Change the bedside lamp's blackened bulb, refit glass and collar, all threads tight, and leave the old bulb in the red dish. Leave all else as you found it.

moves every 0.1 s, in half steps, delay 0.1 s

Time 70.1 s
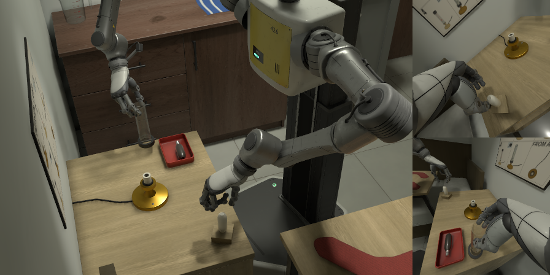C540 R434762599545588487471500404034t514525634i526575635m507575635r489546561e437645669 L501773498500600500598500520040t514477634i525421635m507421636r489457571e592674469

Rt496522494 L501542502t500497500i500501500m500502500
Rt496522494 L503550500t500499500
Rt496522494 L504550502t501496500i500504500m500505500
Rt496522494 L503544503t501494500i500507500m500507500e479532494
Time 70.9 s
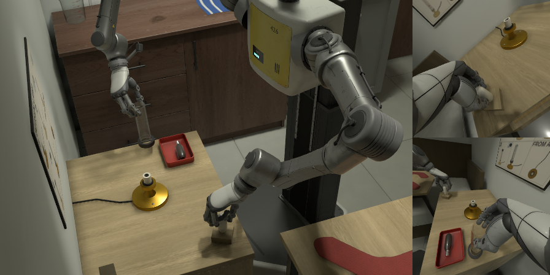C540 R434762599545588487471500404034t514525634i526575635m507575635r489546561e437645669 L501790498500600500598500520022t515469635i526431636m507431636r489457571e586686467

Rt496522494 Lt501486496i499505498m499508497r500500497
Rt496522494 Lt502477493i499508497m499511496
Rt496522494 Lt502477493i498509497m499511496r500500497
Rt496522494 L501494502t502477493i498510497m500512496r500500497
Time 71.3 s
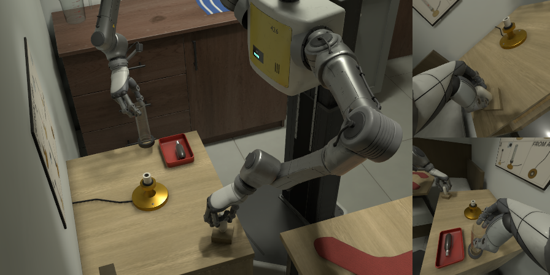C540 R434762599545588487471500404034t514525634i526575635m507575635r489546561e437645669 L501791498500600500598500520021t515469634i526432635m507431635r489456570e586686467

Rt496522494 L501488502t502478493m500512495r500500497
Rt496522494 L501478502t502478493r500500497
Rt496522494 L500468503t502478493r500499497
Rt496522494 L494458508500498500500t502478493r500499497
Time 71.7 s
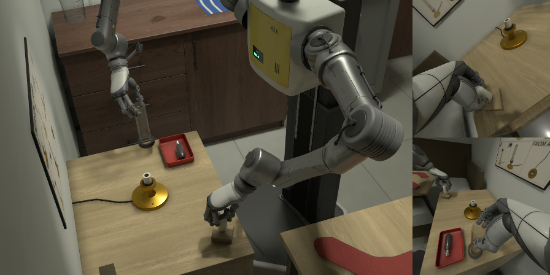C540 R434762599545588487471500404034t514525634i526575635m507575635r489546561e437645669 L501789498500600500598500520020t516468634i525432635m507431636r489456565e587685467

Rt496522494 L485448513500494500500t502478493r500499497
Rt496522494 L469442523500490500500t502478493r500499497
Rt496522494 L457442533500486500500t502478493e444468505
Rt496522494 L446442542497482500500t502478492r500499499e427470503
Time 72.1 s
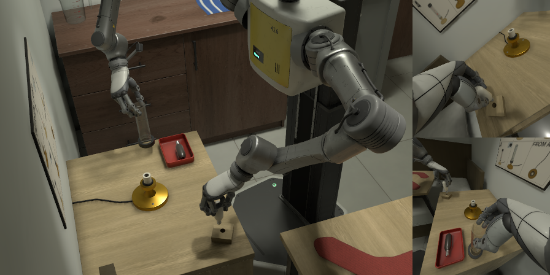C540 R434761599545588487471500404034t514525634i526575635m507575635r489546561e437645669 L498778500500600500597500525020t516468634i525432635m507431636r489455562e585679468

Rt496522494 L439442548497480500500t502478492r500499499e413472507
Rt496522494 L434450552500478500500t502478493e398474514
Rt496522494 L430458553500478500500t501478493
Rt496522494 L427466556499476498500t501478493
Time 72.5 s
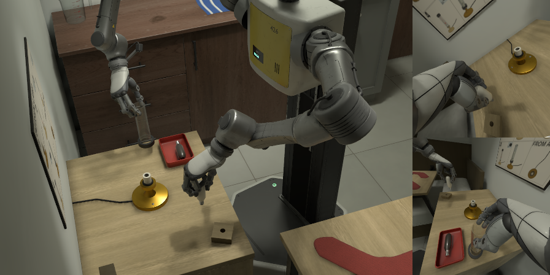C540 R433762599545588487471500404034t514525634i526575635m507575635r489546561e437645669 L484767510500600500592500539020t516468634i525432635m507431636r489454560e568672469

Rt496522494 L425474557497474500500t501478493
Rt496522494 L422480559498474501500t501478493e378488547
Rt496522494 L422486559498474501500t501478493e382488556
Rt496522494 L422488559498474501500t501478493e386494566
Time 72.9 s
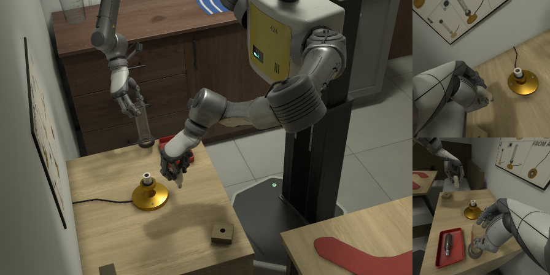C540 R433762599545588487471500404034t514525634i526575635m507575635r489546561e437645669 L468761522501600500583500556020t516468634i525432635m507431636r489454560e542669477

Rt496522494 L422494559500474500500t501478493e394502567
Rt496522494 L428498554500476500500t501478493e407506566
Rt496522494 L439506545498480501500t501478493e422512562
Rt496522494 L456510534498484501500t501478493e443518547
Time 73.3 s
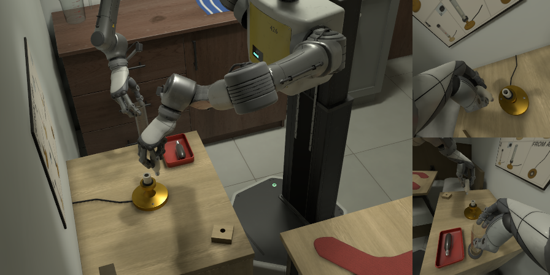C540 R433762599545588487471500404034t514525634i526575635m507575635r489546561e437645669 L450760534501600500571499571020t516468634i525432635m507431636r489454560e520668491

Rt496522494 L469514523500490503500t501478493
Rt496522494 L486514511500494503500t501478493
Rt496522494 L497510503t501478493
Rt496522494 L503506500t501478493
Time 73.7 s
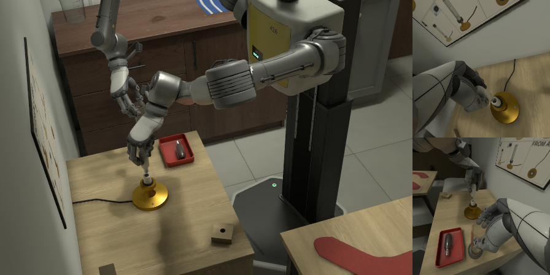C540 R433762599545588487471500404034t514525634i526575635m507575635r489546561e437645669 L443764540500600500564500577020t516468634i525432635m507431636r489454560e511672499

Rt496522494 L504502499t501478493
Rt496522494 Lt501478493
Rt496522494 Lt501478493
Rt497522494 Lt501478493
Rt497522494 Lt501478493
Rt497522494 Lt501478493
Rt497522494 L505498496t501478493
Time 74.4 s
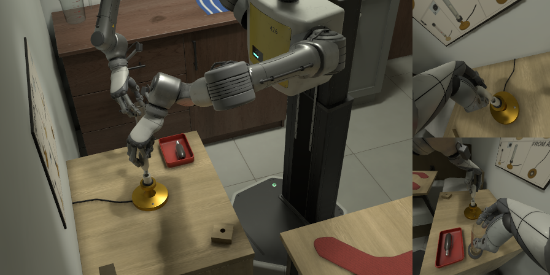C540 R433762599545588487471500404034t514525634i526575635m507575635r489546561e437645669 L443765540500600499564500577020t516468634i525432635m507431636r489454560e511673499

Rt497522494 Lt501478493
Rt497522494 Lt500478493
Rt497522494 Lt500478493
Rt497522494 Lt500478493
Rt497522494 Lt500478493
Rt497522494 L503502500t500478493
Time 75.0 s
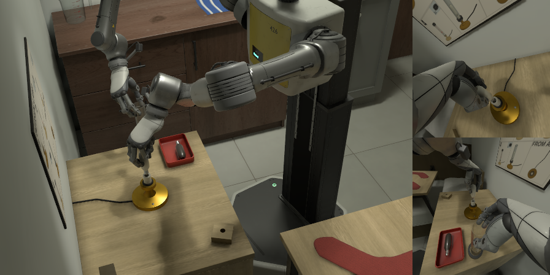C540 R433762599545588487471500404034t514525634i526575635m507575635r489546561e437645669 L443765539500600499564500577020t516468634i525432635m507431636r489454560e511673498

Rt497522494 L503506500t500478493
Rt497522494 L503512500t500478493
Rt497522494 L504516499t500478493
Rt497522494 L504516499t500478493
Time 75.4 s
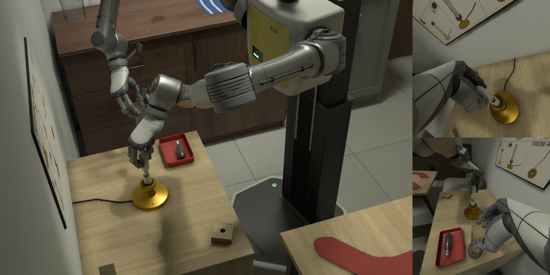C540 R433762599545588487471500404034t514525634i526575635m507575635r489546561e437645669 L443766539500600499564500577020t516468634i525432635m507431636r489454560e510674498

Rt497522494 L503516500t500478493
Rt497522494 L503512500t500478493
Rt497522494 L502506499t500478493
Rt497522494 L503504497t500478493
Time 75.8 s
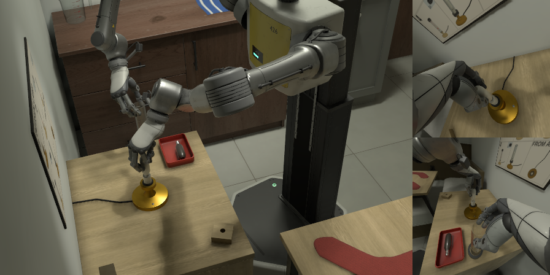C540 R433762599545588487471500404034t514525634i526575635m507575635r489546561e437645669 L443770540500600500564500577020t516468634i525432635m507432635r489454560e510677498

Rt497522494 Lt500478493
Rt497522494 Lt500478493
Rt497522494 Lt500478493
Rt497522494 Lt500478493
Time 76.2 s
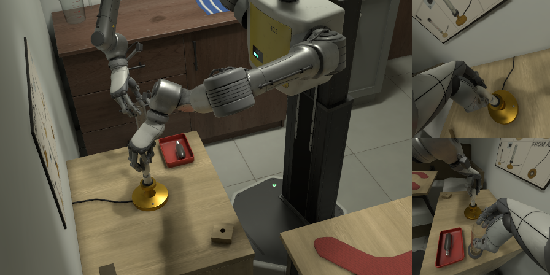C540 R433762599545588487471500404034t514525634i526575635m507575635r489546561e437645669 L443770540500600500564500577020t516468634i525432635m507432635r489454560e510677498

Rt497522494 L504502499500504500500t500485496i499507498m500508497
Rt497522494 L504500499500514500500t500497499i500502499m500502499e505496496
Rt497522494 L503500497500534500500t500499500i500501500m500501500
Rt497522494 L503500497502568499500t500499500m500501500
Rt497522494 L504500499502598499500t500497500i499500500r500503511e562496443
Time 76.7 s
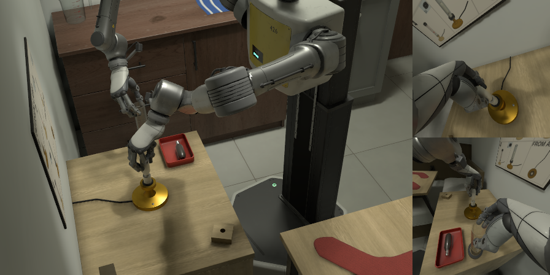C540 R433762599545588487471500404034t514525634i526575635m507575635r489546561e437645669 L443770539500600499573500568022t515470634i526432635m507431635r489454560e512676497

Rt497522494 L506500498501610502500t501492498i500502499m500503498r500503510e561488452
Rt497522494 L506500498501612502500t501490498i500503499m500504498r500501504
Rt497522494 L503498497501612502500t501491498r500500497
Rt497522494 L502500499503612500500t501490498i499505499m499506499r500500497
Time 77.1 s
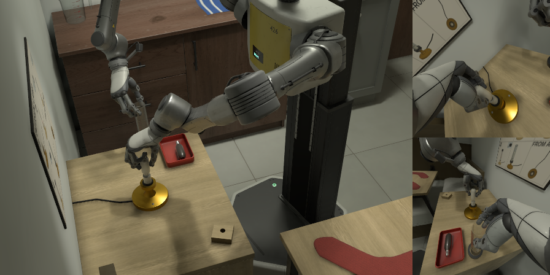C540 R434762599545588487471500404034t514525634i526575635m507575635r489546561e437645669 L443770540501600499600499498022t515469634i526431635m507431635r489457569e524673487

Rt497522494i498489497 L500500500504610502500t501490497m499506498r500499497
Rt497522494 L500498500504610502500t501490498r500499497e431440583
Rt497522494 L500496500501610502500t501490498m500504499e427482575
Rt497522494 L500496500500612500500t501490498i500503499r500499497e439534548
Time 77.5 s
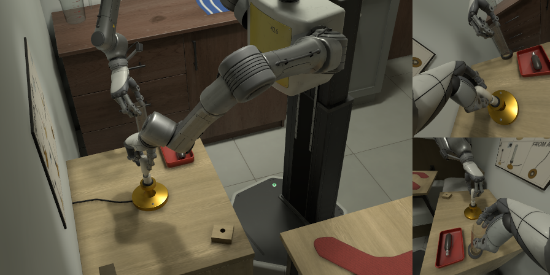C540 R434762599545588487471500404034t514525634i526575635m507575635r489546561e437645669 L443770540499600500573501432021t515470634i526433635m506432635r489456565e518661496

Rt497522494 L502496499500612500500t501490497i500502499m500502499e448574525
Rt497522494 L503498497499612498500t501491498i500501500m500501500e450596521
Rt497522494 L502498499499612498500t501493499i499501500m500501500r500499500e447604531
Rt497522494 L502498499499610498500t501493498i499502499m500503499r500500501e443600547
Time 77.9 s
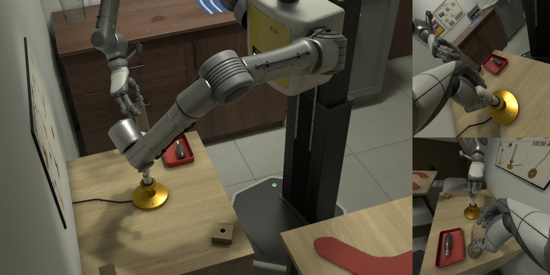C540 R433762599545588487471500404034t514525634i526575635m507575635r489546561e437645669 L443770539498600500488500401021t515469634i526432635m506432635r489455561e507672503

Rt497522494 L503500500499610498500t500493499i499503499
Rt497522494 L503500500499610498500t500495499i500502499m500503499r500501502
Rt497522494 L501498502497610500500t500494498i500503499
Rt497522494 L501498502497612500500t500492498r500500501
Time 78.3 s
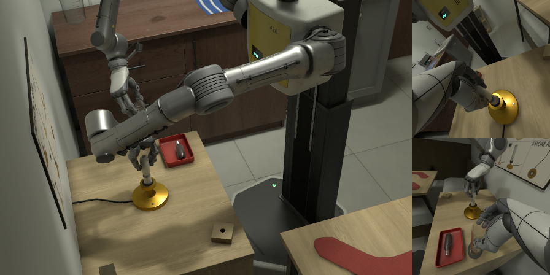C540 R433762599545588487471500404034t514525634i526575635m507575635r489546561e437645670 L443770539499600501426500433022t515469634i526431635m506431635r489455562e496685515

Rt497522494 L503498500497612500500t500492498i499504499r500499500
Rt497522494 L503498500497604500500t500495499i499502500m500502499e480470561
Rt497522494 L503498500499584498500t500499500i500501500m500501500r500501500
Rt497522494 L506498501499556498500t500501500i500499500m500499500r500501500
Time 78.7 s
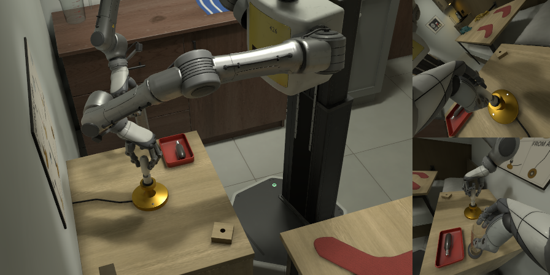C540 R433762599545588487471500404034t514525634i526575635m507575635r489546561e437645669 L443770539500600501402499518022t515469634i526432635m506431635r489454563e490681529

Rt497522494 L504498499e498504504
Rt497522494 L503498500498496501500i500498500m500498500e499522493
Rt497522494 L504498499500470500500t500501500i500498500m500498500e501530489
Rt497522494 L504498499500444500500t499503500i500496500m500496500
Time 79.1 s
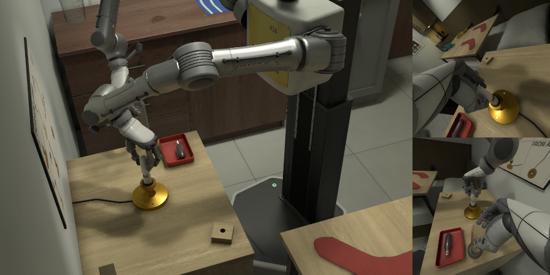C540 R433762599545588487471500404034t514525634i526575635m507575635r489546561e437645669 L443770539501600500409500541024t515471634i526430635m506430636r489455563e490679530

Rt497522494 L503498500500418500500t499507500i500493500m500493500r500501503
Rt497522494 L503498500500398500500t499505500r500501505
Rt497522494 L503500497500390500500t500503500r500501506
Rt497522494 L505500496501390502500r500500505
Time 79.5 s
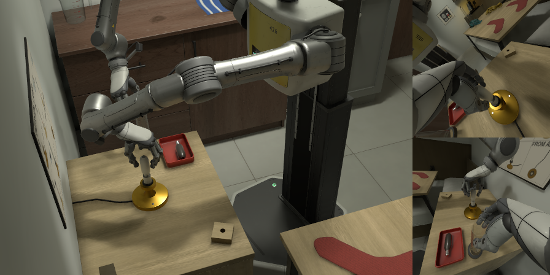C540 R433762599545588487471500404034t514525634i526575635m507575635r489546561e437645669 L443770540500600500400500494034t514475634i526425635m506424636r489456565e492686523

Rt497522494 L504498499501390502500e546502421
Rt497522494 L506496501501388502500r500500502
Rt497522494 L506496501501390502500
Rt497522494 L503496500501390502500t500499500
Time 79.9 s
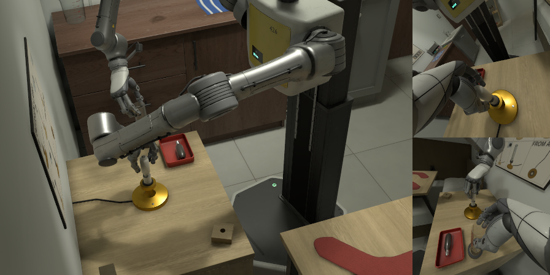C540 R433762599545588487471500404034t514525634i526575635m507575635r489546561e437645670 L443771539500600499437500422038t514477634i526423635m506422636r489456570e502686506

Rt497522494 L503498500501388502500e572466430
Rt497522494 L503496500503388503500
Rt497522494 L503496500503388503500
Rt497522494 L504496502500388503500
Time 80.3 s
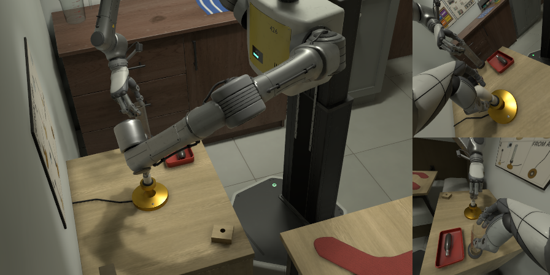C540 R433762599545588487471500404034t514525634i526575635m507575635r489546561e437645670 L443771539501600499525499403037t514476634i526423635m506422636r489456571e517678491

Rt497522494 L504498502500390503500
Rt497522494 L501496504500390503500
Rt497522494 L501496504498390501500e461418572
Rt497522494 L501496502498390501500t500498500i500502500m500502500
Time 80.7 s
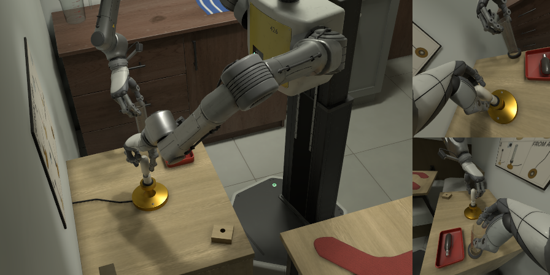C540 R434762599545588487471500404034t514525634i526575635m507575635r489546561e437645669 L443771540501600501589500454037t514476634i526423635m506422636r489456571e520663493

Rt497522494 L503498497498388501500t500495499i500501500m500502499e456472563
Rt497522494 L505498496496388501500t500499500i500499500m500501500e460514536
Rt497522494 L509502495494390499500t501497500i500502500m500503500e458546522
Rt497522494 L510502497495402497500t500501500i500504500m500504500e456542528
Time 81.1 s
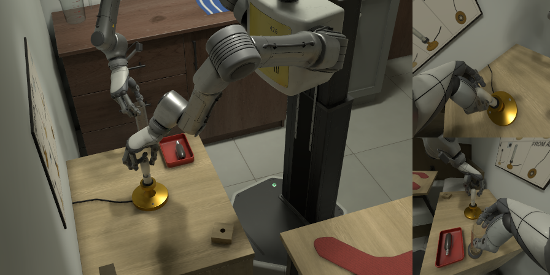C540 R433762599545588487471500404034t514525634i526575635m507575635r489546561e437645669 L442770540499600502594500535034t515474634i526423635m506424635r489456571e512656505

Rt497522494 L508500501496436498500m500505500
Rt497522494 L505498503496472498500i500504500m500505500
Rt497522494 L504498502497502500500i500504500
Rt497522494 L503498500498532501500t500499500i499500500m500501500
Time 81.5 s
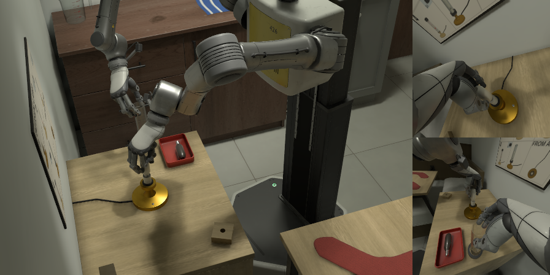C540 R433762599545588487471500404034t514525634i526575635m507575635r489546561e437645669 L443771539500600500566499575030t514474634i526427635m506429635r489456571e506661509

Rt497522494 L503498497500570500500t501490498i499503499m500503498r500500499
Rt497522494 L504498499500598500500t502480495i499507498m500509496r500500497e562526418
Rt497522494 L504498499501610502500t503472491i499513496m500513494
Rt497522494 L503498497501612502500t502475492r500500497
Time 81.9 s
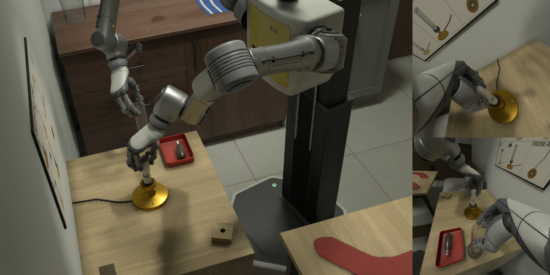C540 R433762599545588487471500404034t514525634i526575635m507575635r489546561e437645669 L443770540501600499592500539022t515469633i525431634m506431634r489456570e514663499

Rt497522494 L503498497501612502500t502475492m500513495r500500497
Rt497522494 L502498499503612500500t502476492r500500497
Rt497522494 L502498499503614500500t502477492m499512495r500500497
Rt497522494 L502498499503612500500t501480494i498508498m499511496r500499497e469512523
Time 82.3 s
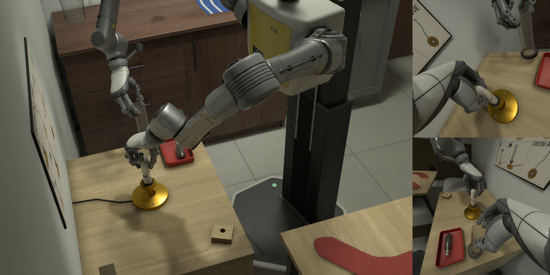C540 R434762599545588487471500404034t514525634i526575635m507575635r489546561e437645669 L443771539500600499591499458020t516468633i526432634m507432634r489456566e522664491

Rt497522494 L503498500503612500500t501482494i498507498m499510496r500499497
Rt497522494 L501496502501612502500t501483495i499506499m500508497r500499497e451556525
Rt497522494 L501498502500612500500t501485495i499506498e445578527
Rt497522494 L502498499499612498500t501485496i500505499m500507498r500499498e438578544
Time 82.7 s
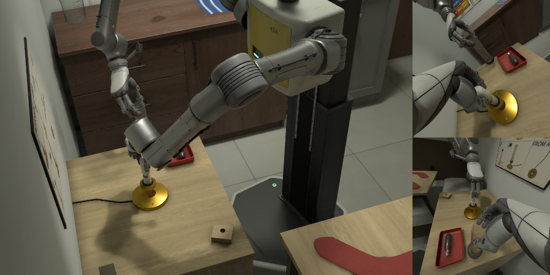C540 R433762599545588487471500404034t514525634i526575635m507575635r489546561e437645669 L443771540499600500529500404020t515469633i525432635m506432635r489455562e515669496

Rt497522494 L502498499499610498500t501487497i499504499e432576559
Rt497522494 L503498500499610498500t501488497r500498499
Rt497522494 L503500500500612497500t500488497i499505498
Rt497522494 L503500500499612498500t500489497m500507497
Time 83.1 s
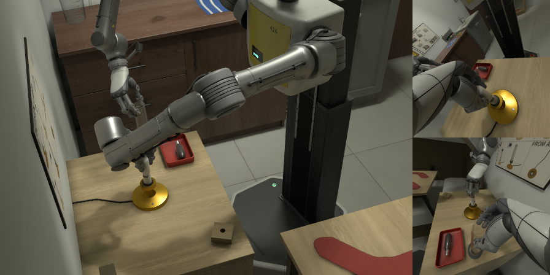C540 R433762599545588487471500404034t514524634i526575635m507575635r489546561e437645670 L443771539499600500449500414021t515468634i525431635m507431635r489454560e502683506

Rt498522494 L503498500500612500500t500490497
Rt498522494 L503498500499606498500t500493498i500503499m500505498
Rt498522494 L503498500497584500500t500498500i500501500m500501500
Rt498522494 L503498500497558500500t500500501i500499500m500499500
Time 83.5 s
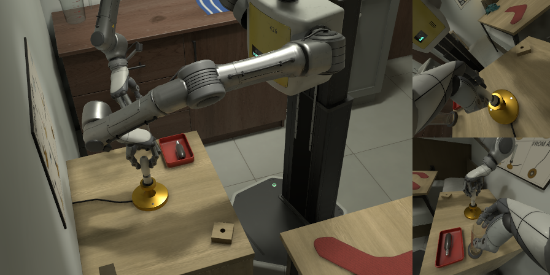C540 R433762599545588487471500404034t514525634i526575635m507575635r489546561e437645669 L443771539500600501402500478021t515469633i526432634m507432635r489453560e492686523

Rt498522494 L503498500499530498500t500501500
Rt498522494 L504498499i500499500m500499500
Rt498522494 Lt500501499i500499500m500499500
Rt498522494 Lt500503499i500496500m500496500
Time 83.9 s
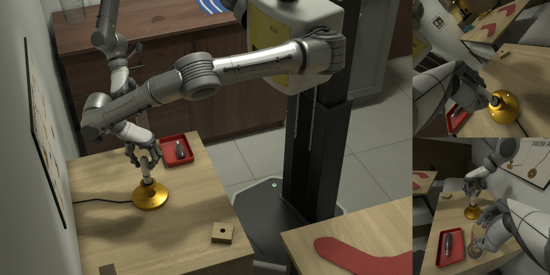C540 R433762599545588487471500404034t514525634i526575635m507575635r489546561e437645669 L443771539501600501400501505024t515471634i526430635m507430635r489453560e491684527

Rt498522494 Lt499506500i500493501m500491500r500502504
Rt498522494 Lm500493500r500503507
Rt498522494 L503498500500498500500t499503501r500503507
Rt498522494i499490498 L503498500498476501500i500498500r500501506
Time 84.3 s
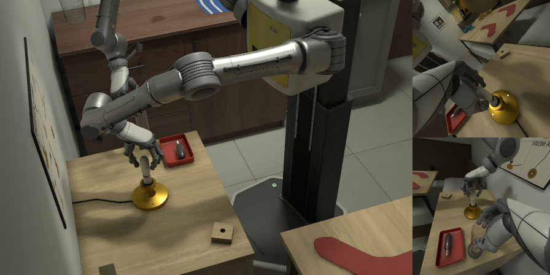C540 R433762599545588487471500404034t514525634i526575635m507575635r489546561e437645669 L443771539501600500400501505036t514476634i526424635m507423635r489455564e491684527

Rt498522494 L504500499500448503500r500500504
Rt498522494 L506500498501420502500r500500503
Rt498522494 L506498498500400500500
Rt498522494 L504498499500392500500
